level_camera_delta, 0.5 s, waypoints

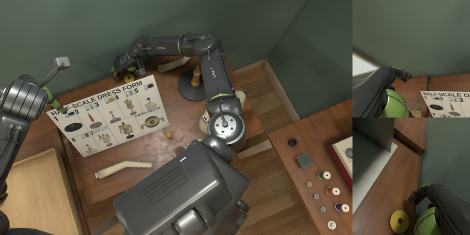R -250 1050 488, 0 100 0, -98 0 -19, 69, tips 15 5 124, 23 88 125, 6 89 125, -10 40 66, -22 39 59. L -362 618 220, 0 100 0, 79 0 -61, 96, tips 15 12 123, 23 -106 124, 6 -106 125, -10 -40 66, -21 -39 59. Base. Camera 1109, -1 97 26, 100 1 0

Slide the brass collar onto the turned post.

R502536503501499500493t500505500i500497500m500497500l500500500 L499500500500500500500t500500500i500500500m500500500r500499500l501500500 B500500500
